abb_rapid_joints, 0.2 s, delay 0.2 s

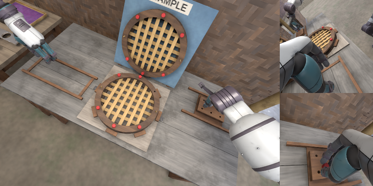R joints 147 56 -114 102 62 -74 84, 836 -366 94, 1 0 -100, 84 -55 0, 6, tips 21 45 153, 34 71 155, 9 71 154. L joints 149 74 -103 91 134 -89 -75, 655 443 202, 1 -2 -100, 8 100 -2, 42, tips 21 -26 153, 29 -89 154, 6 -89 155. Torso joints 280. Base. Camera 386 -57 729, 48 7 -87, 37 -92 13
T_ROB_R: MoveAbsJ [146.5,56.1,-113.7,101.8,62.2,-74.4,84.3], vmax, fine, tool0;
T_ROB_R: g_MoveTo 5.8;
T_ROB_R: Set_thumb [21.5,44.8,152.9];
T_ROB_R: Set_index [34.0,71.3,155.0];
T_ROB_R: Set_middle [8.7,70.8,154.2];
T_ROB_L: MoveAbsJ [149.3,73.6,-102.8,91.4,133.7,-88.8,-74.6], vmax, fine, tool0;
T_ROB_L: g_MoveTo 42.3;
T_ROB_L: Set_thumb [20.8,-26.2,153.2];
T_ROB_L: Set_index [29.4,-88.7,154.1];
T_ROB_L: Set_middle [6.2,-89.1,154.5];
Set_torso [280.1];
Set_base [0.0,0.0,0.0];

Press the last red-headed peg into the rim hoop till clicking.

T_ROB_R: MoveAbsJ [149.5,49.8,-112.5,103.9,65.9,-81.6,91.0], vmax, fine, tool0;
T_ROB_R: g_MoveTo 0.0;
T_ROB_R: Set_thumb [22.5,62.8,146.9];
T_ROB_R: Set_index [32.0,60.8,150.5];
T_ROB_R: Set_middle [8.2,63.1,150.5];
T_ROB_L: MoveAbsJ [149.5,73.5,-102.7,91.4,133.7,-88.9,-74.6], vmax, fine, tool0;
T_ROB_L: g_MoveTo 42.4;
T_ROB_L: Set_thumb [20.9,-26.2,153.3];
T_ROB_L: Set_index [29.4,-88.0,154.1];
T_ROB_L: Set_middle [6.2,-89.2,154.5];
Set_torso [277.7];
Set_base [0.0,-0.1,0.0];
